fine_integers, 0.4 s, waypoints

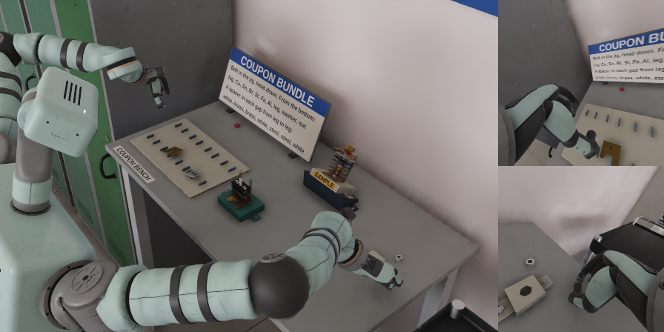R 658 -389 18, 40 14 -90, 33 -94 0, 4, tips 15 27 90, 16 49 91, 5 37 55. L 566 313 155, 29 -24 -93, -64 -77 0, 35, tips 13 -6 94, 13 -72 94, 5 -37 62. Base. Camera -45 -854 937, 48 63 -61, 80 -60 0
65776,-38871,1782,-29500,-5015,-6586,382,1489,2666,9018,1582,4946,9134,517,3670,5474,56581,31253,15534,27883,-10016,5462,3535,1307,-641,9396,1311,-7221,9441,545,-3651,6236,0,0,0

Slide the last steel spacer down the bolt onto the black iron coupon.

63791,-30190,5051,-29891,-3922,-6607,0,1495,2800,8990,1585,4717,9127,517,3671,5630,56596,31300,15490,27876,-10015,5461,3547,1382,-702,9385,1315,-7217,9447,546,-3653,6247,-18,-80,-9
